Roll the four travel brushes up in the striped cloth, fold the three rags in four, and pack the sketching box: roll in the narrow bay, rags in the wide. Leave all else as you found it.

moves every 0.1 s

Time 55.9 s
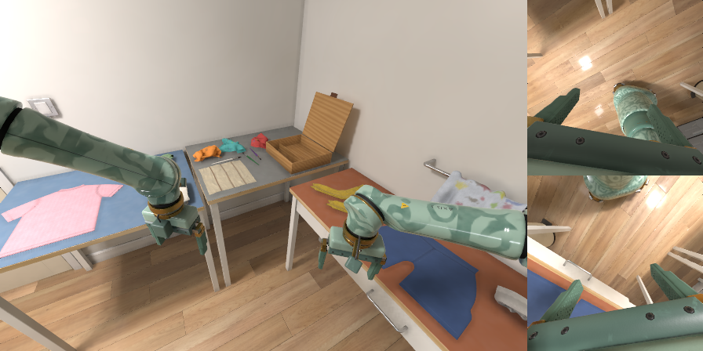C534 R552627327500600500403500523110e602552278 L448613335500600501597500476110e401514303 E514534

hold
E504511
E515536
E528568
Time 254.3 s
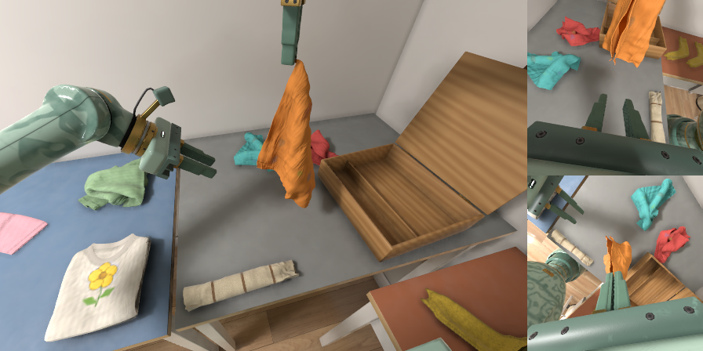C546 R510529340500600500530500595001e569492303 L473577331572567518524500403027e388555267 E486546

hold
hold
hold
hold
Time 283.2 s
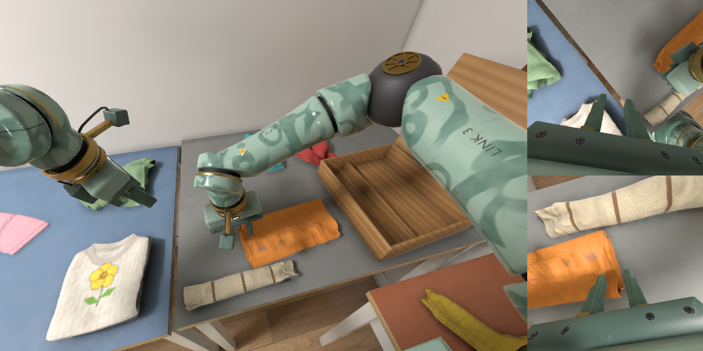C546 R487619313511599502405511470029e546532319 L441583315518594528580503440029e376526253 E486546

R502516494500499500500
R501514497
R500510499
R501506500500500501495
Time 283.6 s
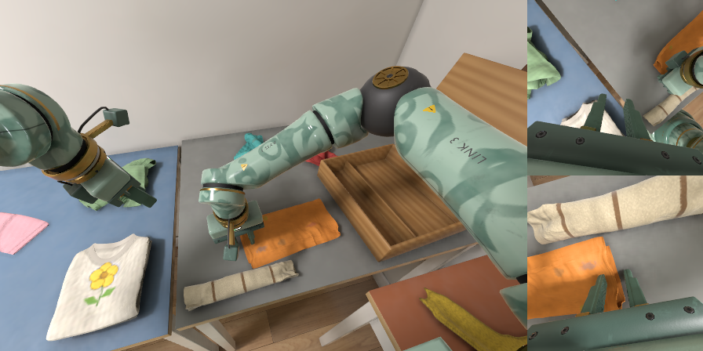C546 R488625311511599502406511469029e545536319 L441583315518594528580503440029e376526253 E486546

hold
R502500500500500500495
R503500500
R503500501500500500496
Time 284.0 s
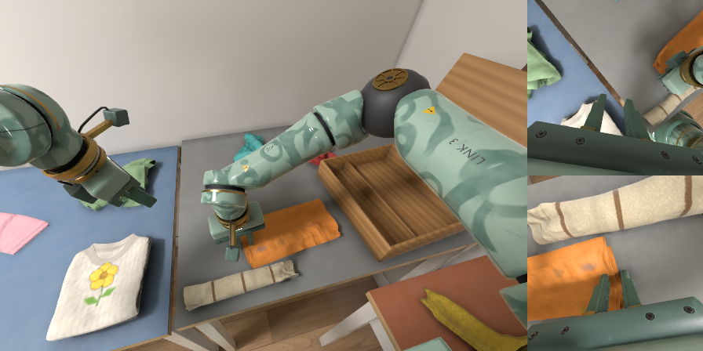C546 R488626312511599502406511469019e545536319 L441583315518594528580503440029e376526253 E486546

R503500501
R503500500500500500495
R503500500
R503500501500500500497
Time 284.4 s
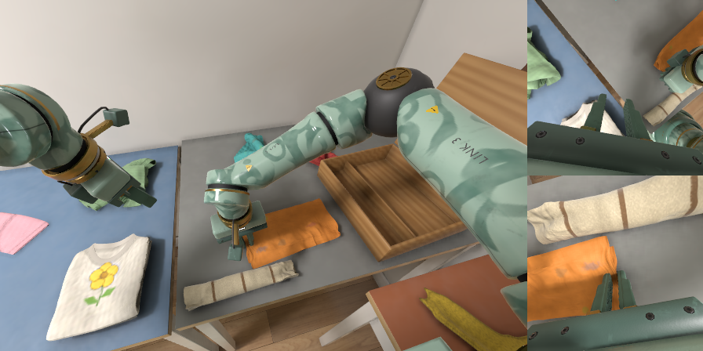C546 R489626312510599502406511469011e546536319 L441583316518594528580503440029e376526253 E486546

R503500501
R503501501
R503501501
hold
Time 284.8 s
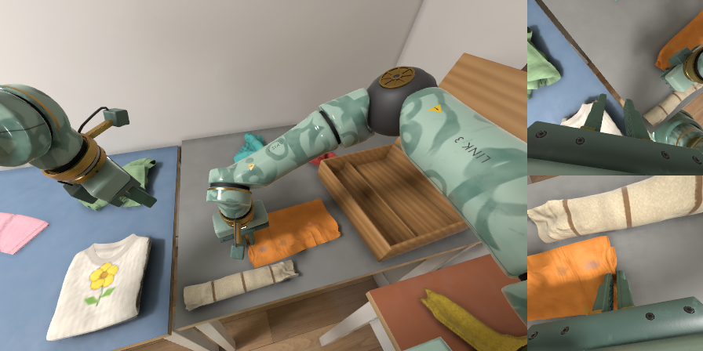C546 R490626313510599502406510469007e547536320 L441583316518594528580503440029e376526253 E486546

R502501500
hold
hold
hold
R501494500501500497500
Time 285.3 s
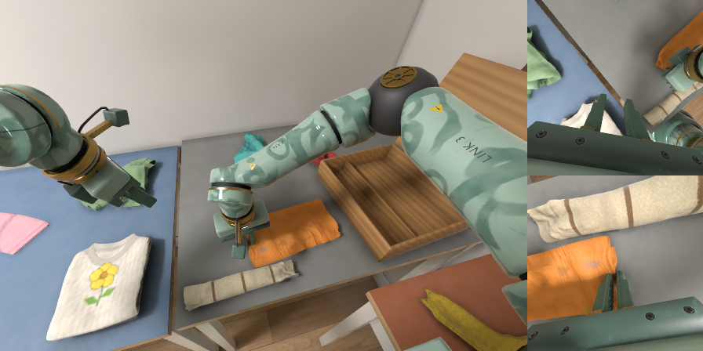C546 R491626313510599502406510469007e548536320 L441583316518594528580503440029e376526253 E486546

R502487500501500494500
R503483501501500494495
R504483501501500496500
R504483501501500497500
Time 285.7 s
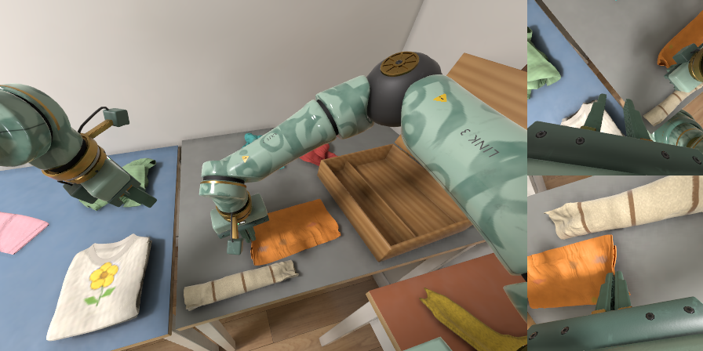C546 R492620313517598504407518469002e545531319 L441583315518594528580503440029e376526253 E486546

R504484501501500497500
R502489500501500497500
hold
hold
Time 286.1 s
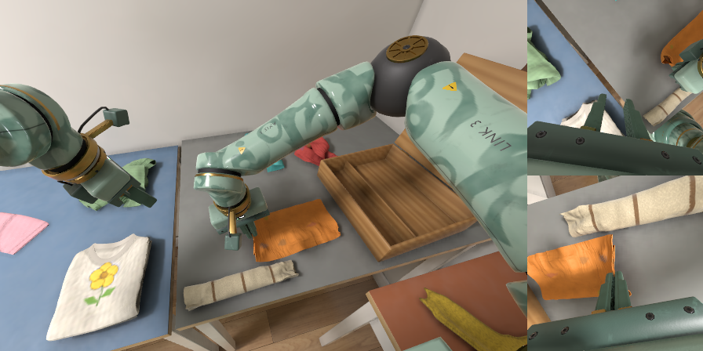C546 R493616313521598505407521469002e545527318 L441583316518594528580503440029e376526253 E486546

hold
R507489503500500502500
R514479505499500504500
R518476506499500505500
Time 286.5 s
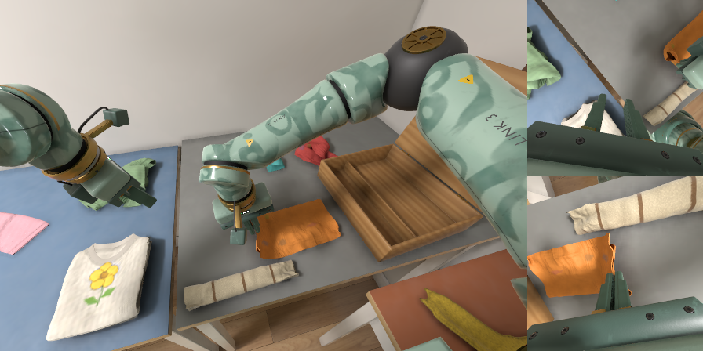C546 R496611314518598504407518469002e550524318 L441583315518594528580503440029e376526253 E486546

R519479506499500505500
R519482506498500505500
R520485506498500505500
R522487507499500506500
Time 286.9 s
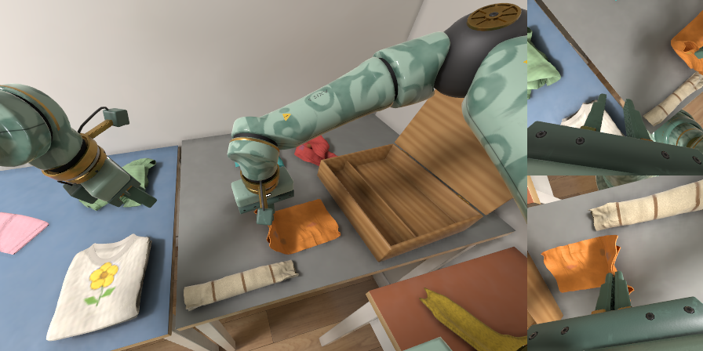C546 R503604317510599502406510469002e564520318 L441583315518594528580503440029e376526253 E486546

R523488507499500506500
R524491508498500506500
R524494508498500506500
R525498508498500506500
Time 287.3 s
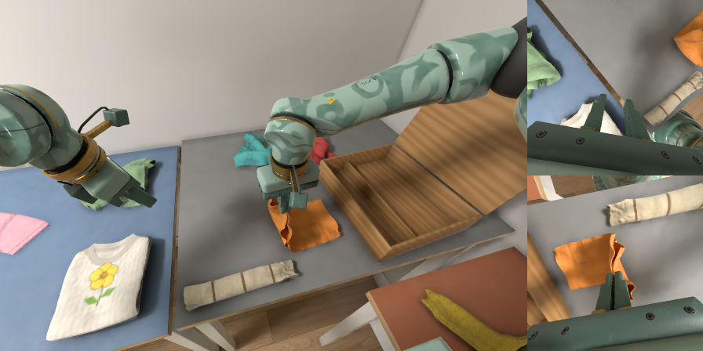C546 R513600320501600500405501469002e580520315 L441583315518594528580503440029e376526253 E486546

R526501507498500505500
R526504508499500505500
R526506508499500506500
R525507508499500506500
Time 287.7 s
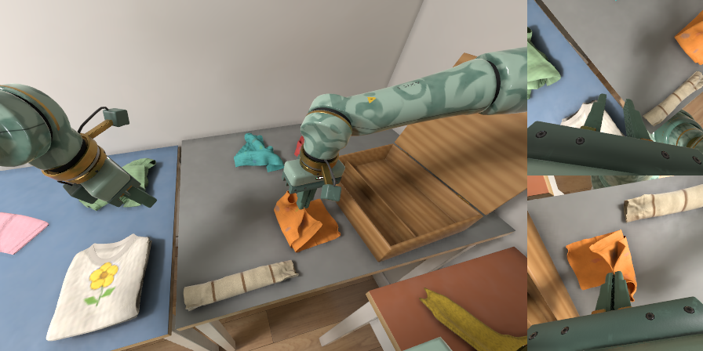C546 R524601324492600498405492468002e595523310 L441583315518594528580503440029e376526253 E486546

R523508507498501506500
R521510506498501505500
R520512506499500504500
R518513506500500503500
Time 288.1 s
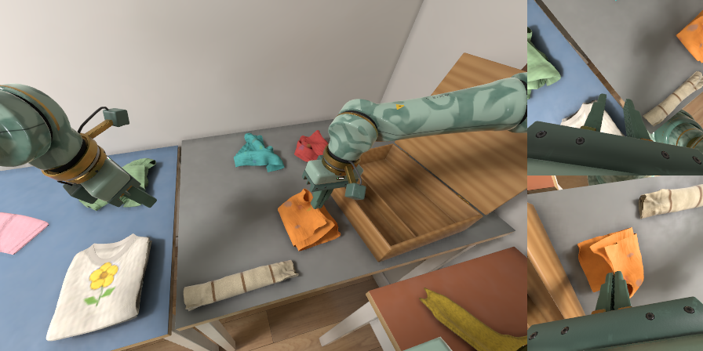C546 R533606327485599496406484469002e605528304 L441583315518594528580503440029e376526253 E486546

R517515505499500504500
R515516504499500504500
R512516503499500504500
R509515502
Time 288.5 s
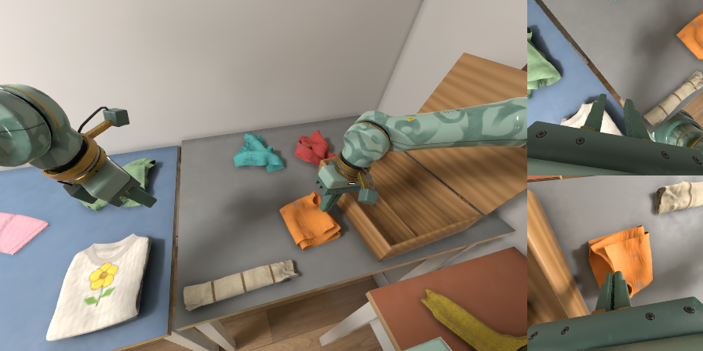C546 R539612329479598494407478469002e610533300 L441583315518594528580503440029e376526253 E486546

R507514502
R506514502
R505514501
R504514501
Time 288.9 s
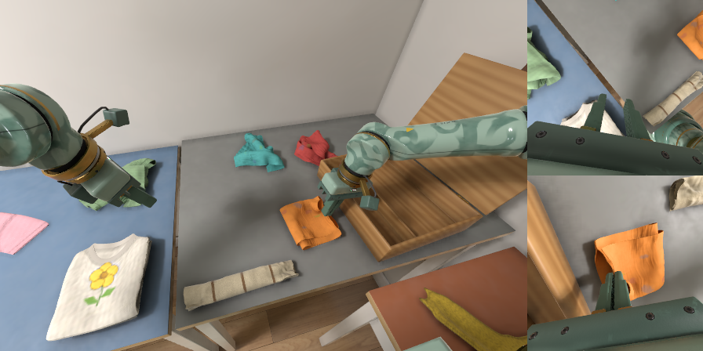C546 R542619330479597494407478469002e611536300 L441583315518594528580503440029e376526253 E486546

R503512500
R501507500
hold
R500500499
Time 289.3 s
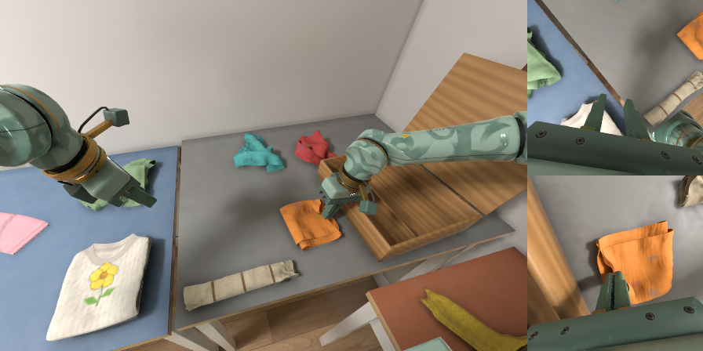C546 R542622330479598494407478469002e611537301 L441583315518594528580503440029e376526253 E486546

hold
R500500499500500500510
R501500500500500500507
R502499501500500500509
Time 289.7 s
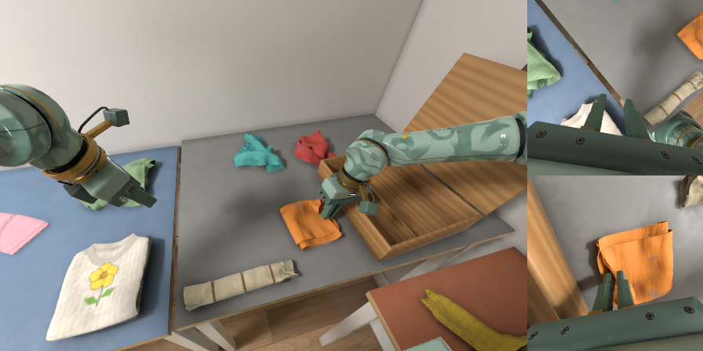C546 R543622330479598494407478469008e611537301 L441583315518594528580503440029e376526253 E486546

R503499501
R503498501500500500510
R504494501500501499500
R504488501501502497503
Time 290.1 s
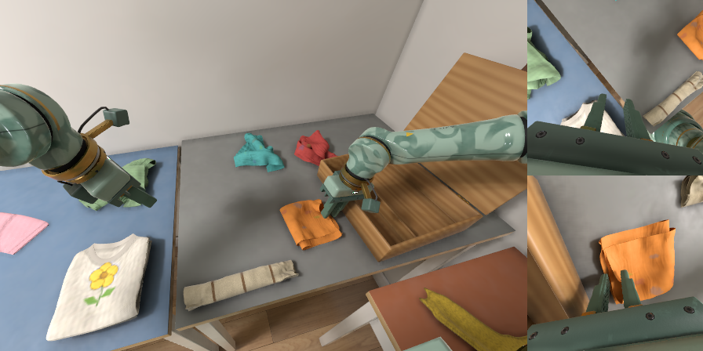C546 R544621330480598494407479470022e612537300 L441583315518594528580503440029e376526253 E486546

R504480502501502496500
R504476502500502496500
R502483502
R501493501
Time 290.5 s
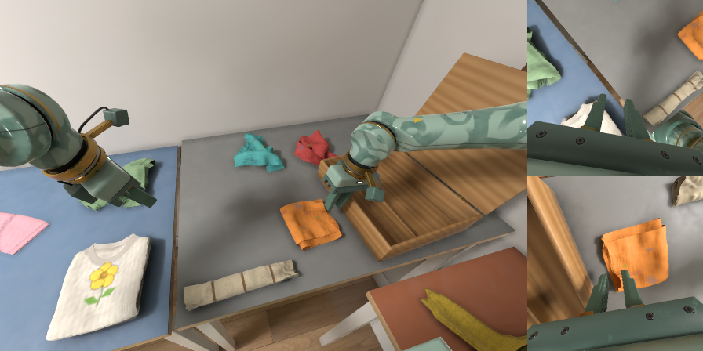C546 R545613331484599495405483472022e612533299 L441583316518594528580503440029e376526253 E486546

hold
hold
R497491504499514498500
R493483509498528496500
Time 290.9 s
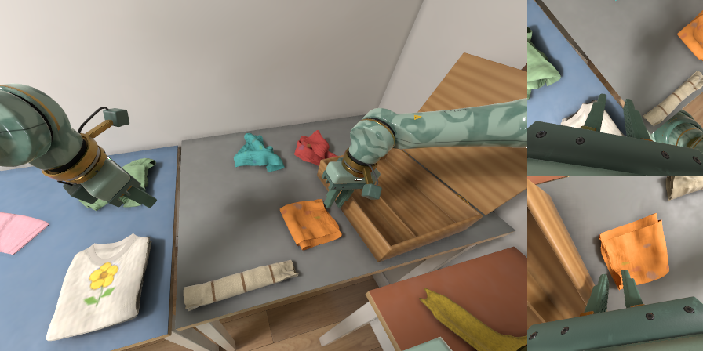C546 R544611333485599496402484485022e612533299 L441583315518594528580503440029e376526253 E486546

R491480512498534495500e488488509
R491482512498534495503e486488510
R491484512498534495500e485489510
R491484512498534495500
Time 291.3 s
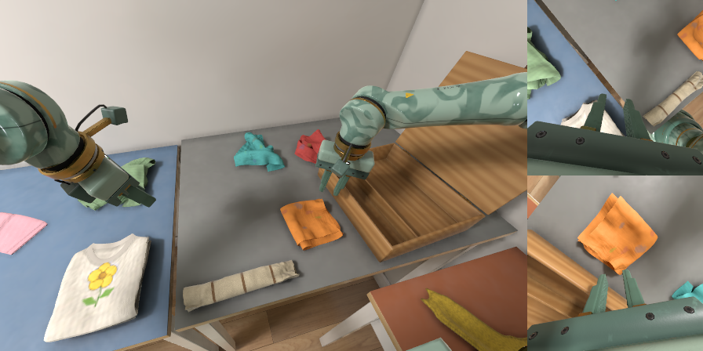C546 R541603337491600499406492534025e607527303 L441582315518594528580503440029e376526253 E486546

R491488512498534494500
R490492512498534495500
R489494512498535497500
R490495512499537500500
